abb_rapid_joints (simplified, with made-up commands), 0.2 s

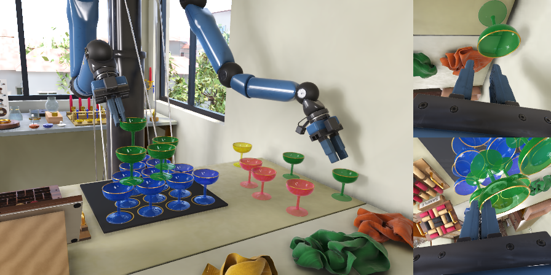R joints 6 -19 138 6 -83 10, 424 -225 891, 59 5 -80, 18 97 19, 7. L joints 13 31 59 4 -54 -25, 733 351 792, 59 8 -81, 13 97 19, 28. Torso joints 638. Base. Camera 1281 -541 1070, -79 56 -24, 57 82 4
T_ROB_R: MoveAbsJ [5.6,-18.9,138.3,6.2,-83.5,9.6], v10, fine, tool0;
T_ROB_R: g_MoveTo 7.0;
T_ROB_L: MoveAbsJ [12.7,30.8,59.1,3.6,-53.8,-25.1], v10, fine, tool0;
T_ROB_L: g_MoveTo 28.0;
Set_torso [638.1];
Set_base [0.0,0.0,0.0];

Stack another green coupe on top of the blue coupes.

T_ROB_R: MoveAbsJ [1.9,-20.4,135.9,1.6,-79.0,16.2], v100, fine, tool0;
T_ROB_R: g_MoveTo 0.3;
Set_base [-0.1,-0.1,0.0];
